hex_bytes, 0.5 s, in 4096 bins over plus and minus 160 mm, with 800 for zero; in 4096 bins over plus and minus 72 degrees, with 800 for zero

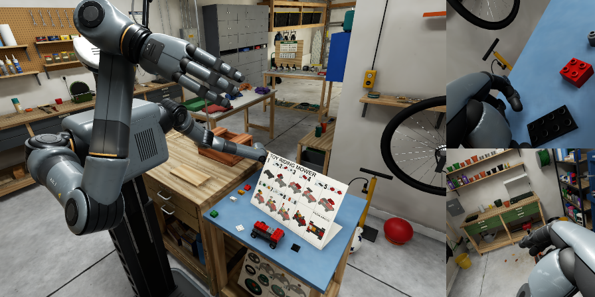R -13 79 435, 74 57 35, 42 1 -91, 96, tips 17 -13 122, 29 106 123, 6 107 125, -18 107 121. L 268 840 1205, -1 100 0, -98 -1 -19, 26, tips 17 -17 108, 27 -75 109, 6 -43 75, -13 -40 67. Base. Camera 1687, -3 46 89, 100 7 0

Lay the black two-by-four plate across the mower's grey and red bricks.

8008008008008008000008008008008008008008008008008008008008157FC927800800800BBB800800800800800800800800800800800800800800800
